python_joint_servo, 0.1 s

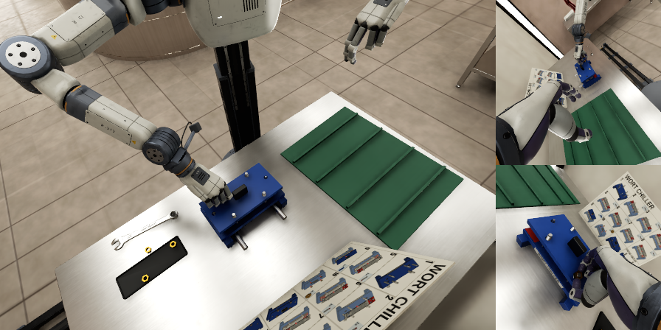R joints 84 58 -118 106 61 -23 21, 510 -216 86, 0 0 -100, 73 68 0, 7, tips 18 31 106, 18 62 108, 6 44 74, -10 40 66, -22 39 60. L joints 107 83 -95 129 114 -64 -25, 388 243 347, 0 0 -100, -37 93 0, 70, tips 15 -5 125, 24 -89 125, 6 -89 125, -10 -40 66, -22 -40 59. Torso joints 838. Base. Camera 898 -171 745, -57 9 -82, 29 95 -10
right.servo_j([1.465, 1.013, -2.061, 1.854, 1.066, -0.407, 0.375])
right.gripper.move(0.007)
right.move_thumb(0.018, 0.031, 0.106)
right.move_index(0.018, 0.062, 0.108)
right.move_middle(0.006, 0.044, 0.074)
right.move_ring(-0.010, 0.040, 0.066)
right.move_little(-0.022, 0.039, 0.060)
left.servo_j([1.862, 1.448, -1.651, 2.243, 1.985, -1.114, -0.430])
left.gripper.move(0.070)
left.move_thumb(0.015, -0.005, 0.125)
left.move_index(0.024, -0.089, 0.125)
left.move_middle(0.006, -0.089, 0.125)
left.move_ring(-0.010, -0.040, 0.066)
left.move_little(-0.022, -0.040, 0.059)
torso.move(0.838)
base.move(0.000, 0.000, 0.000)

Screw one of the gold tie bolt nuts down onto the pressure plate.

right.servo_j([1.424, 1.025, -2.012, 1.873, 0.969, -0.448, 0.489])
right.gripper.move(0.004)
right.move_thumb(0.018, 0.032, 0.106)
right.move_index(0.018, 0.059, 0.107)
right.move_middle(0.006, 0.044, 0.073)
left.move_index(0.024, -0.090, 0.125)
left.move_middle(0.006, -0.090, 0.125)
